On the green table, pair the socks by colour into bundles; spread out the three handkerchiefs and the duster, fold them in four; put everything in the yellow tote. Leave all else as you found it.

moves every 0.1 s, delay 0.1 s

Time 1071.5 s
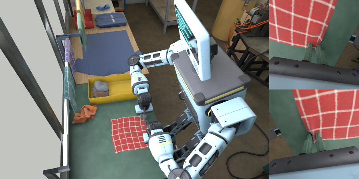C549 R521773423500600499403500476014e506712498 L532773373500600500597500523014e552702299

R497502499 L497503498500500500495
R497502500500500500495
R498503500 L499502499
hold
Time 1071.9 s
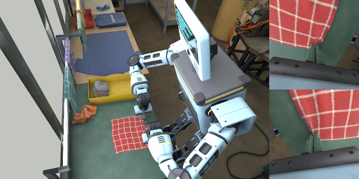C549 R520773422500600500403500476002e506712498 L530773372500600501597500523002e552702299

hold
hold
R498498501 L499498499
R497493501 L498493499
R496486500 L496486499
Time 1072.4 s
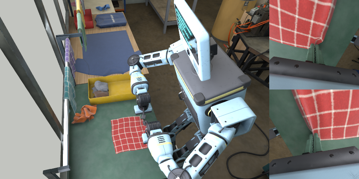C549 R520773423500600500403500476002e506711498 L530773372500600501597500523002e552702299

R496481500 L496482499
R494480500 L494480498499499499500
R491481499 L492480498
R489482499500500498500 L489482498500500498500
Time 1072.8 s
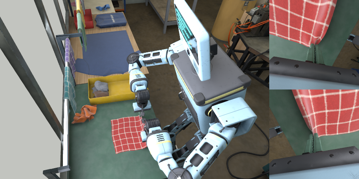C549 R517764422500600500403500476002e505708498 L528765371500600500597500524002e551698299

R486483499500500497500 L487483497501500498500
R483485498500500497500 L484485496501500497500
R480486497501500497500 L480485496501500497500
R478487497501500497500 L478487496501500496500
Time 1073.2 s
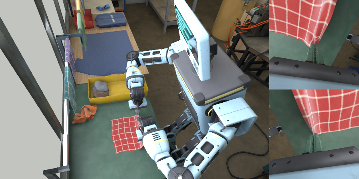C549 R510757421504600500403504476002e503704498 L522757370504600501597496524002e550694298

R477488497501500496500 L477489496500500496500
R476491497501500496500 L477492495500500497500
R476494497501500497500 L477495495501500497500e493493506
R477499497501500496500 L478499495501500496500
